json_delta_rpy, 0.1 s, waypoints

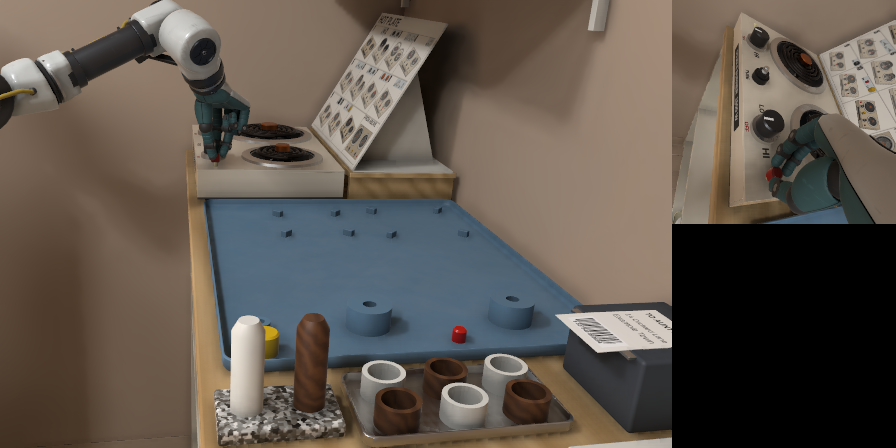R 625 -124 92, 3 3 -100, 77 63 4, 8, tips 15 36 124, 24 61 125, 6 58 125, -10 42 59, -22 41 53. Base. Camera 136 -1229 369, 53 78 -32, 84 -54 6

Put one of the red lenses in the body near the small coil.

{"arm": {"position": {"x": 0.0, "y": 0.0, "z": -8.0}, "rotation": {"roll": 0.1, "pitch": -0.1, "yaw": 0.0}, "grip": 0.00, "thumb": {"thumb_x": 0.3, "thumb_y": 6.1, "thumb_z": -1.9}, "index": {"index_x": -0.8, "index_y": -3.8, "index_z": -1.1}, "middle": {"middle_x": -0.1, "middle_y": -3.6, "middle_z": -0.9}, "ring": {"ring_x": -0.1, "ring_y": -0.7, "ring_z": 0.5}, "little": {"little_x": 0.3, "little_y": 0.0, "little_z": -0.1}}}
